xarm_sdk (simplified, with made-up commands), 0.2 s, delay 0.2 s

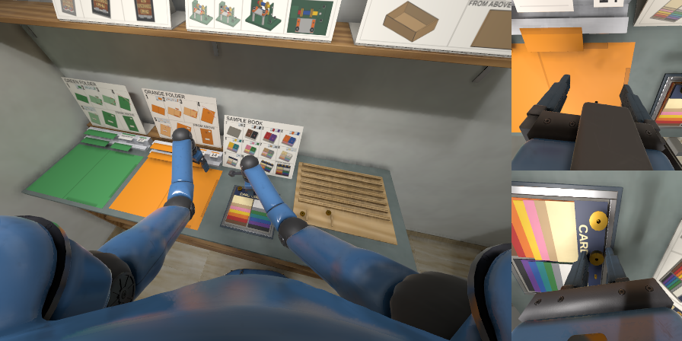R 537 54 49, 0 0 -100, 100 5 0, 33. L 635 339 112, 8 -1 -100, -36 -93 -2, 94. Base. Camera 103 4 833, 58 3 -81, 6 -100 0
right.set_servo_cartesian([537.3, 54.0, 48.8, -179.9, 0.1, 93.0])
right.set_gripper_position(301)
left.set_servo_cartesian([635.0, 339.1, 111.5, -178.9, -4.3, -21.4])
left.set_gripper_position(850)
base.move(0.0, 0.0, 0.0)

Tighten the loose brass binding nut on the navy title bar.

right.set_servo_cartesian([537.6, 54.0, 48.9, -180.2, -0.3, 144.5])
left.set_servo_cartesian([634.9, 339.2, 111.5, -178.9, -4.3, -21.4])
base.move(0.0, 0.1, 0.0)
